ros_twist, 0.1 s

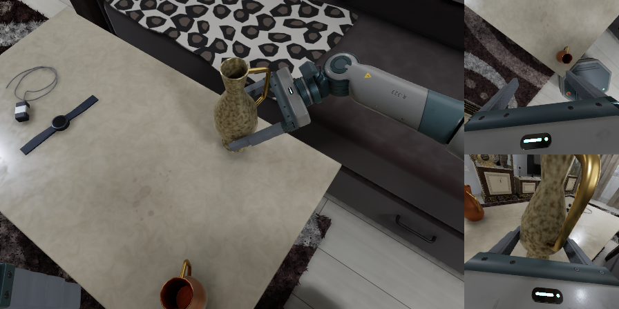R 727 182 607, -9 93 -35, 100 9 0, 100. L 393 457 869, 0 0 -100, 0 -100 0, 128. Camera 349 226 1206, 45 -6 -89, -17 -99 -2

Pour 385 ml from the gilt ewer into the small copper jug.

right_twist: {linear: {x: 0.000, y: 0.000, z: 0.000}, angular: {x: 0.00, y: 0.00, z: 0.00}}
right_gripper: {position: 0.090}
left_twist: {linear: {x: 0.000, y: 0.000, z: 0.000}, angular: {x: 0.00, y: 0.00, z: 0.00}}
left_gripper: {position: 0.128}
